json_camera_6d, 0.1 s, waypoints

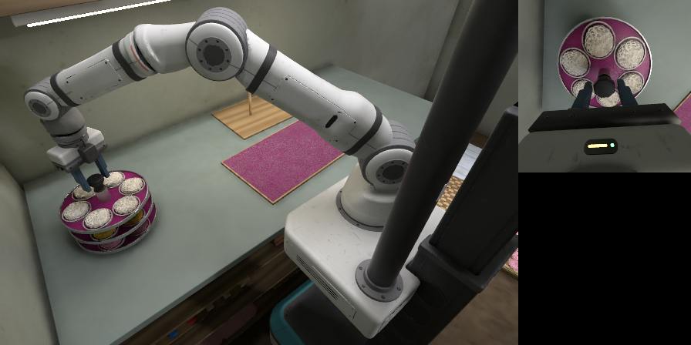R -413 18 745, 3 75 66, 46 -60 66, 47. Base. Camera 1469, -4 -74 -67
{"arm": {"position": [-0.413, 0.018, 0.745], "rotation": [-0.889, -0.282, 0.361, 0.456, -0.601, 0.656], "gripper": 0.047}, "base": [0.000, 0.000, 0.000]}

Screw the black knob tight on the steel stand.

{"arm": {"position": [-0.413, 0.018, 0.745], "rotation": [-0.889, -0.282, 0.361, 0.457, -0.601, 0.656], "gripper": 0.032}, "base": [0.000, 0.000, 0.000]}
